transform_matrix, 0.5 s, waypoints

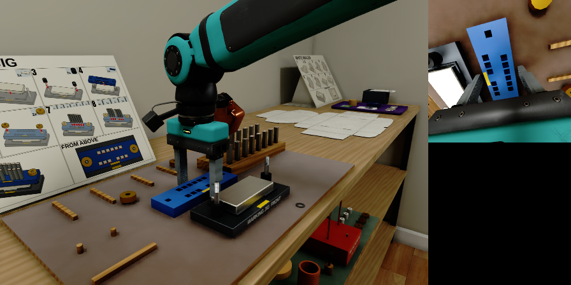R 626 -105 30, 0 0 -100, 100 -3 0, 72. Camera 288 272 258, 60 -75 -28, -79 -62 -1
matrix: 0.027 1.000 -0.001 0.626 1.000 -0.027 0.000 -0.105 0.000 -0.001 -1.000 0.030; gripper: 0.072

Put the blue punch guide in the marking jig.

matrix: 0.033 0.999 -0.001 0.625 0.999 -0.033 -0.001 -0.105 -0.001 -0.001 -1.000 0.025
